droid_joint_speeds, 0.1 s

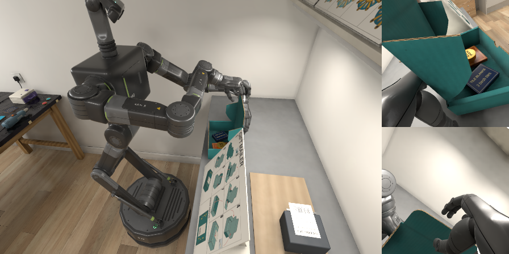R joints 81 -1 -82 92 21 -87 79, 519 147 1105, 40 7 -92, 90 15 40, 51, tips 15 14 124, 23 80 125, 6 80 125, -10 40 66, -22 39 60. L joints 44 24 -23 57 73 -89 -60, 522 213 873, -21 -12 -97, -34 94 -4, 96, tips 15 12 123, 21 -106 124, 4 -106 125, -13 -107 122, -27 -101 104. Torso joints 371. Base. Camera 517 -694 1606, -22 74 -64, 97 24 -4

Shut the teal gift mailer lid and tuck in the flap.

[-0.13, -0.03, -0.09, -0.14, -0.13, 0.15, 0.04, 0.46, 0.000, 0.000, 0.000, 0.000, 0.000, 0.000, 0.000, 0.000, 0.000, 0.000, 0.000, 0.000, 0.000, 0.000, 0.000, 0.00, 0.00, 0.00, 0.00, 0.00, 0.00, 0.00, 0.00, 0.000, 0.000, 0.000, 0.000, 0.000, 0.000, 0.000, 0.000, 0.000, 0.000, 0.000, 0.000, 0.000, 0.000, 0.000, 0.000, 0.000, 0.000, 0.00]
